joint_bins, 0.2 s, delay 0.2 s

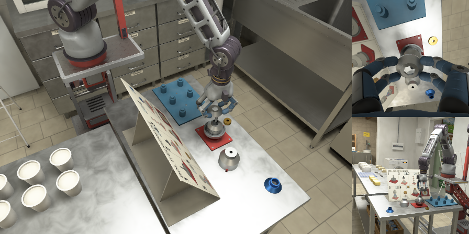R joints -32 44 98 0 38 -46, 681 312 991, 0 0 -100, 20 98 0, 40, tips 19 -30 131, 18 26 130, -18 26 130, -18 -29 131. Torso joints 559. Base. Camera 1150 -108 1657, -58 32 -75, 49 87 -1

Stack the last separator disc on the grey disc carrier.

128 128 128 129 128 128 52 128 128 128 128 128 128 128 128 128 128 128 128 128 128 128 128
